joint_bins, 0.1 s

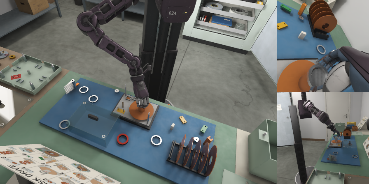R joints 40 64 -83 117 14 -46 67, 403 -202 113, 1 0 -100, 97 25 1, 46, tips 12 9 105, 17 68 105, 3 67 105, -10 62 102, -23 63 92. Torso joints 869. Base. Camera 943 -337 799, -66 13 -74, 14 99 5

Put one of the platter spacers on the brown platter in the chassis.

124 124 128 121 123 132 130 98 128 128 128 128 128 128 128 128 128 128 128 128 128 128 128 128 128 128 128
